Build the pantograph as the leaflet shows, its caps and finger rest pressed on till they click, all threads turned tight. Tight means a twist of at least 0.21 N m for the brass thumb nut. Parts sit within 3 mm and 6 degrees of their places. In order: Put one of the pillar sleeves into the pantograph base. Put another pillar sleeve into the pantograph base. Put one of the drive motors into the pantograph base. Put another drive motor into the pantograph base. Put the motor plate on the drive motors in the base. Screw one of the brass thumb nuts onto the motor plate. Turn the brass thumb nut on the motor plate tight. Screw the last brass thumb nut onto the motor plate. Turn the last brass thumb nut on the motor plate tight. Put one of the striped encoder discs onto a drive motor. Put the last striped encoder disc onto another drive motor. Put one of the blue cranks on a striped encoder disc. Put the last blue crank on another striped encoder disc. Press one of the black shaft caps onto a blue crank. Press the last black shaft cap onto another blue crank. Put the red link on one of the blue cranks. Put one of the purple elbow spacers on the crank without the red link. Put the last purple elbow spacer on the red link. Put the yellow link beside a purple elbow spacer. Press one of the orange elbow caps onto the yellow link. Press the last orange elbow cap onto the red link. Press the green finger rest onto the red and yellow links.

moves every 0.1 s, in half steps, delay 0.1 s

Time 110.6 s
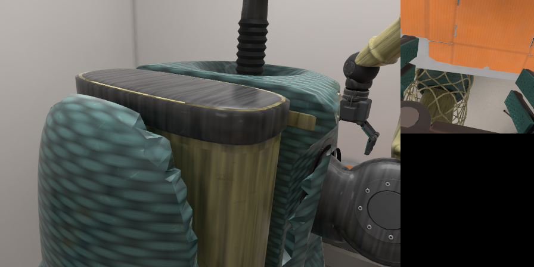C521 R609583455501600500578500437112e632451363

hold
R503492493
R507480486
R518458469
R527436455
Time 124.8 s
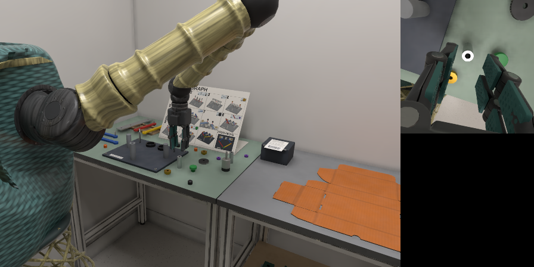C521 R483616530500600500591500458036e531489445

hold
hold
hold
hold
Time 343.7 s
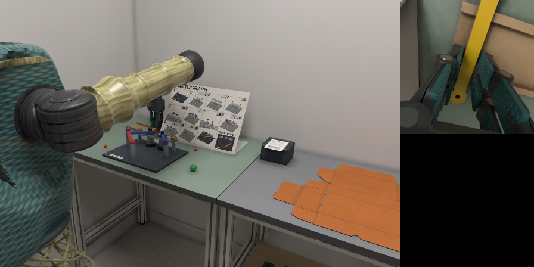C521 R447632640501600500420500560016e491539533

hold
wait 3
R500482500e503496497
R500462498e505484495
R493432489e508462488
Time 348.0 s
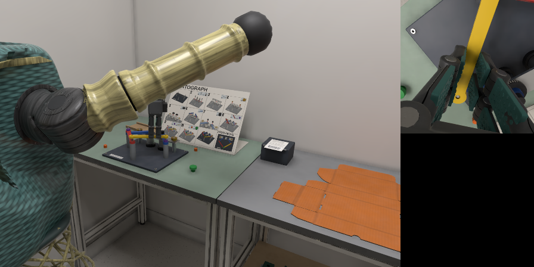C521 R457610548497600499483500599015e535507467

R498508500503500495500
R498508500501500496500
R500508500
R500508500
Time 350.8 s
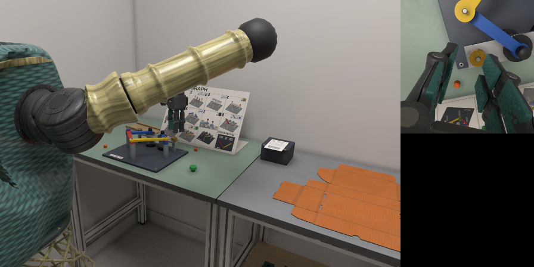C521 R481608563500600500447500585034e538512465

R582568553502468498500e508548525
R563576541502476500500
R536564525502486500500
R512546509
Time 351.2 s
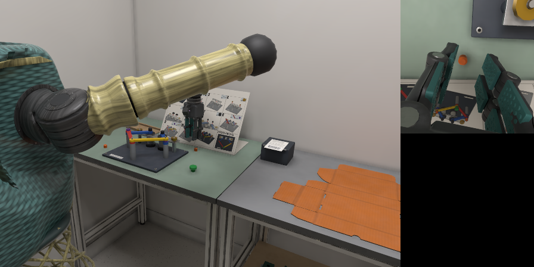C521 R497620573500600500430500571034e540522469

R500522500
hold
R498500500
hold
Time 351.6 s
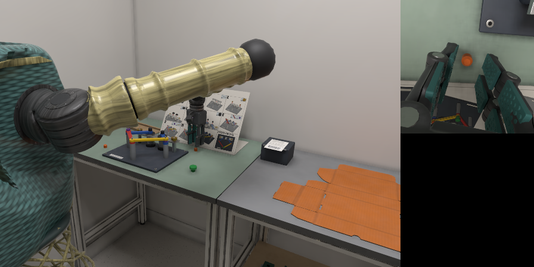C521 R500628575500600500427500568034e540525471

R498502500
R500506500
R502512502
R502524502
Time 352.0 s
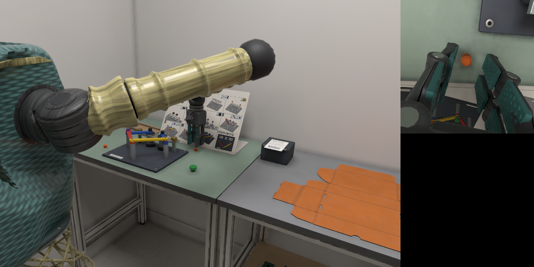C521 R500629575501600501427500568034e540525471

R500532500e500518510
R498528500500502500500e501514506
R498518500e499508506
Re500506502
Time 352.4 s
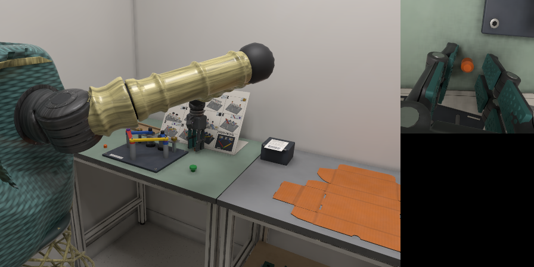C521 R500634576501600500427500568034e540527473

hold
hold
R500500500500500500466
hold
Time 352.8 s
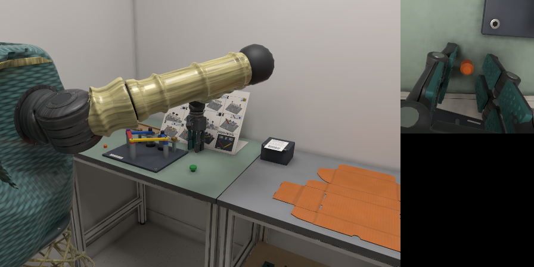C521 R500636576501600500427500569034e540528473

hold
hold
hold
hold
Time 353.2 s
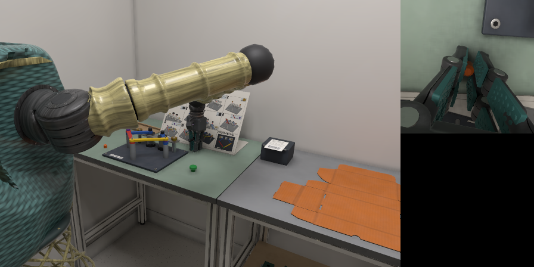C521 R500636576501600500427500569011e540528473

R500482500
R495462497
R480434486
R465416473e501460469
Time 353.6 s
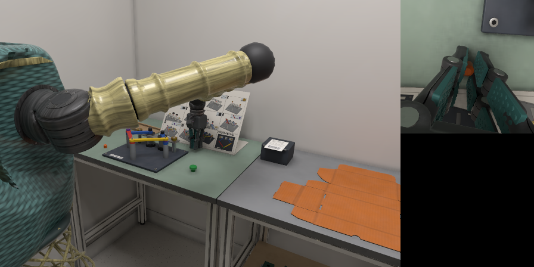C521 R500632576500600501427500569011e540526472

R448410459e502458463
R433416448e498458466
R425424441e497460468
R420430438e495462470
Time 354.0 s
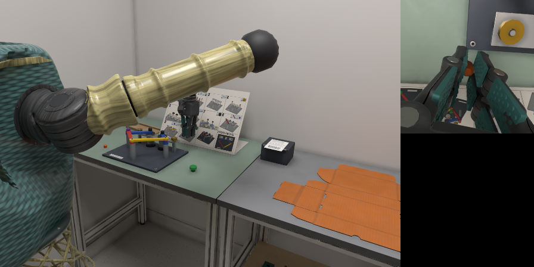C521 R490614567501600501427500569011e540517464

R420438438e493464477
R423450440e492468483
R440480452e494482493
R460510468e497498505
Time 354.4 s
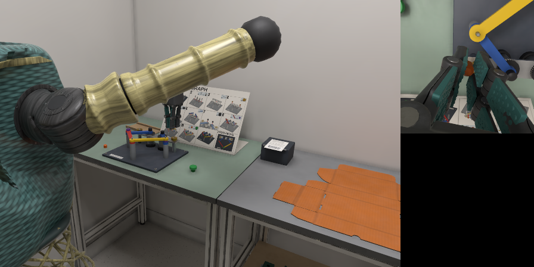C521 R473600554501600501428500569011e539509459

R480530486e500508510
R493534497e501512512
R498522498
hold
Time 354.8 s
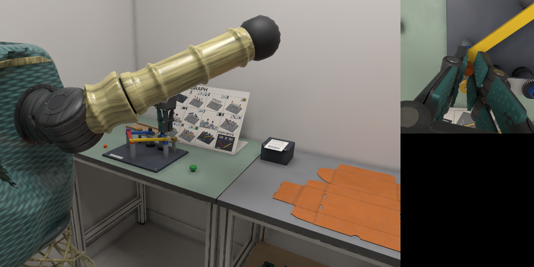C521 R468605550501600500428500569011e538510460

R498500500
R498500500
hold
R500502500
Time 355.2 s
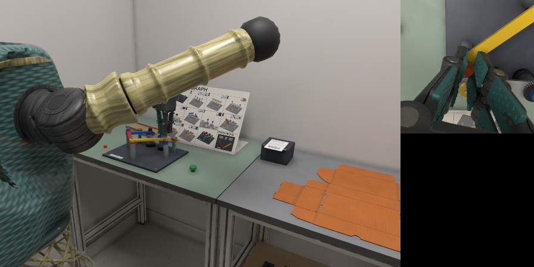C521 R467606550501600501427500569011e539510460

R500506498
R500510500
R498510500
R498508500
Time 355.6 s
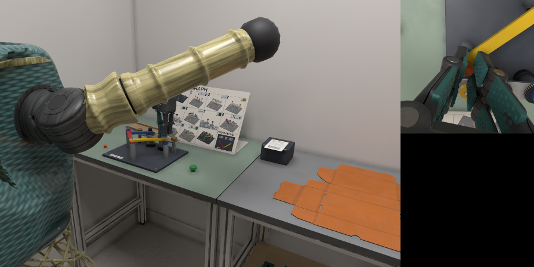C521 R467607549501600501427500569011e539511460

R500508500
R500508500
R500508500
R498508498
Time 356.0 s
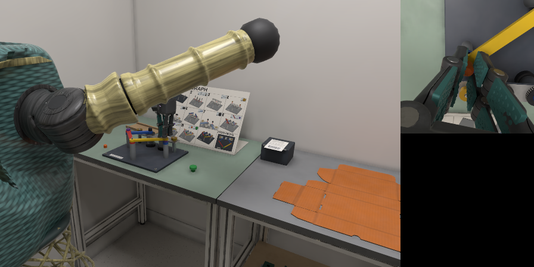C521 R468609550501600501427500569011e539511461

R498508498
R500506500
R500500500
hold
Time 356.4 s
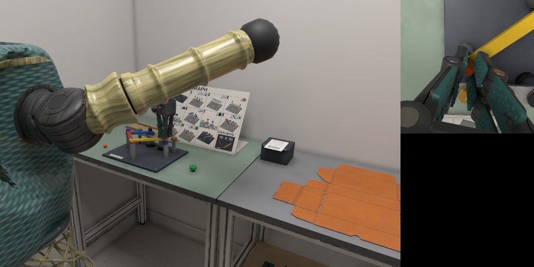C521 R467610549501600501427500569011e539511462

hold
hold
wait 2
R498506500
R498510500
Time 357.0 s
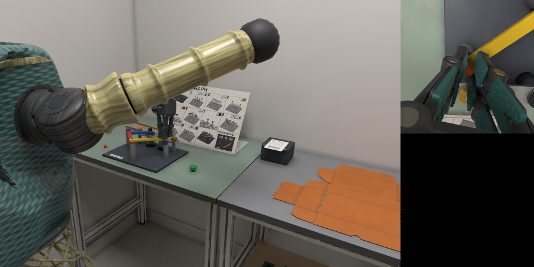C521 R467610549501600501427500569011e539511461

R500516500
R500520500
R500520500
R500518500
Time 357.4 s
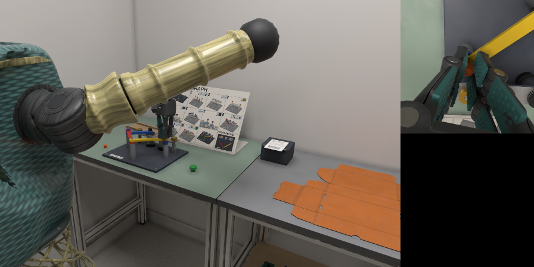C521 R467611549501600501427500569011e539511462

R500514500
R500508500
R500504500
R500500500
hold
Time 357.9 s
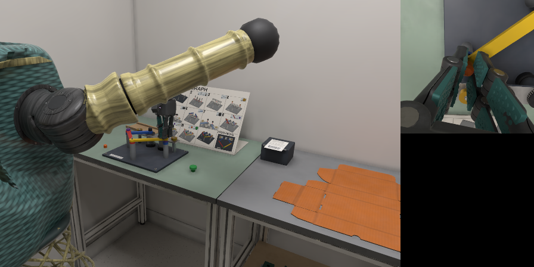C521 R467611549501600501427500569011e538511462

hold
R498500500500500498517
hold
hold
R500500500
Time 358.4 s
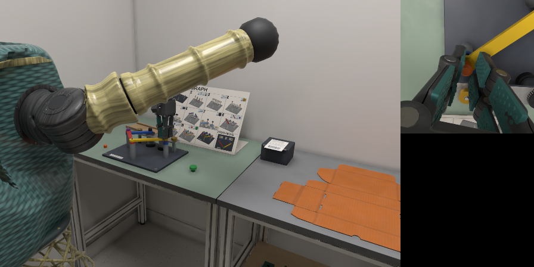C521 R467611550501600500427501569025e538511462

hold
hold
hold
R500482500
R496460501e499490488
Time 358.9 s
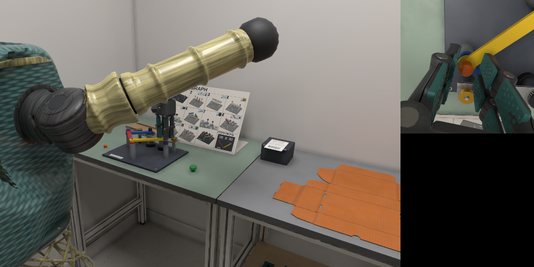C521 R467611550501600500427501569028e538511462

R479440507
R458436516500500500506
R423456532
R397484544e447468594
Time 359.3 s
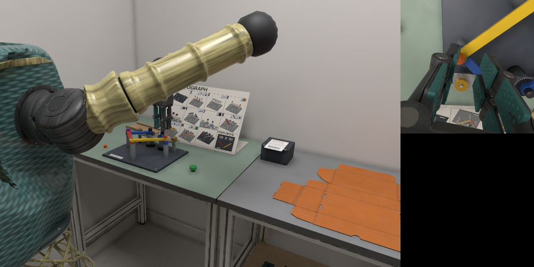C521 R463599551501600501427500569029e536505462

R384510549e439482612
R384524549e431490614
R383528547e427494611
R384528549e422498608
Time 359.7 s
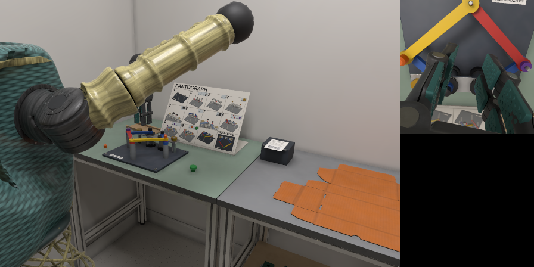C521 R439600561502600500427501569034e522500485

R382530547e417504605
R384532549e414510599
R385540546e413520596
R393554545e414528589
